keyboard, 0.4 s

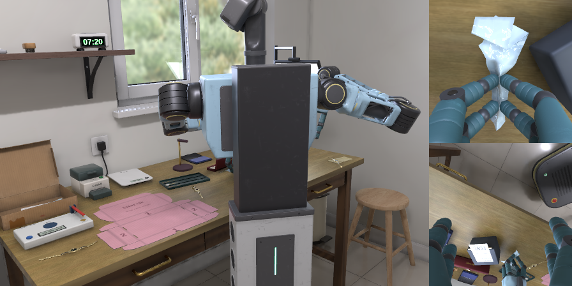R 387 335 1491, -17 97 15, -37 8 -93, 112, tips 19 -66 131, 19 66 131, -19 66 131, -19 -66 131. L 80 519 1570, 0 100 1, 71 -1 71, 0, tips 19 6 132, 19 -9 132, -19 -9 131, -19 7 131. Base. Camera 584, -1 25 97, 100 3 0

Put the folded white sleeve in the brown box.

L> a65 r54 s15 i2 q9
